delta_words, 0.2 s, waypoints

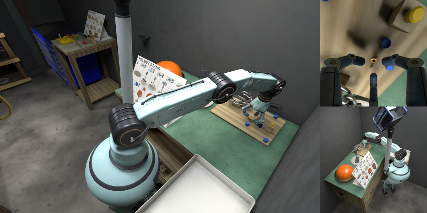R 534 697 685, -2 100 6, -81 2 -58, 42, tips 0 -30 133, 25 14 133, -25 14 133. Base. Camera 738, -1 66 75, 100 1 0

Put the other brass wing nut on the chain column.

R down 2 tipaway 0 open 1t500500500i500500500m500500500 B500500500
